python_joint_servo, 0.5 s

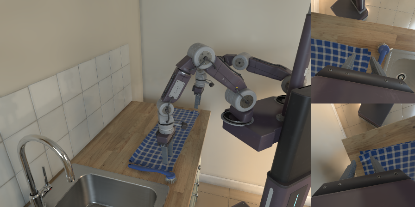R joints -27 68 49 1 59 -15, 535 60 64, 5 4 -100, -66 75 -1, 53. L joints 76 39 114 -3 30 -33, 135 520 65, -4 -4 -100, -65 76 -1, 52. Torso joints 776. Camera -604 945 744, 81 -40 -43, -45 -89 -1
right.servo_j([-0.473, 1.184, 0.856, 0.011, 1.038, -0.255])
right.gripper.move(0.053)
left.servo_j([1.330, 0.676, 1.986, -0.052, 0.526, -0.575])
left.gripper.move(0.052)
torso.move(0.776)

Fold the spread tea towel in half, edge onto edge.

right.servo_j([-0.472, 1.183, 0.857, 0.011, 1.038, -0.256])
